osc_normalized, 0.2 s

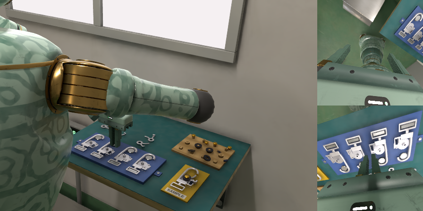R 389 -193 54, 1 0 -100, 34 94 0, 10. L 318 100 199, 0 0 -100, 1 -100 0, 110. Camera -477 -493 629, 89 16 -42, 21 -98 6

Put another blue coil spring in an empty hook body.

[0.039, -0.248, 0.037, -0.005, -0.017, -0.102, 0.76, 0.000, 0.000, 0.000, 0.000, 0.000, 0.000, -1.00]
